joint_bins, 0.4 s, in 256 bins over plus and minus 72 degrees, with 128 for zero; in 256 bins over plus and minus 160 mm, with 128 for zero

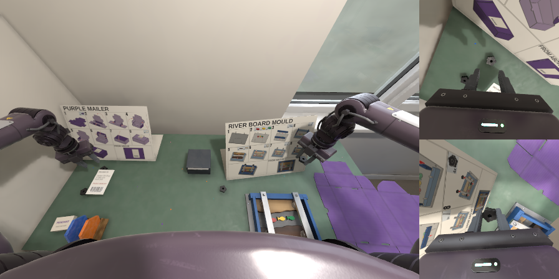R joints 91 74 -101 98 -80 -1 -8, 438 -410 153, 0 0 -100, -85 -53 0, 31. L joints 94 72 -117 69 -68 9 -62, 448 562 103, 1 0 -100, 49 -87 0, 42. Torso joints 749. Base. Head 0 52. Camera 130 0 693, 61 0 -79, 0 -100 0

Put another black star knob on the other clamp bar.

128 128 128 128 128 128 128 41 112 122 134 119 137 130 171 98 128 128 128 128 128 128
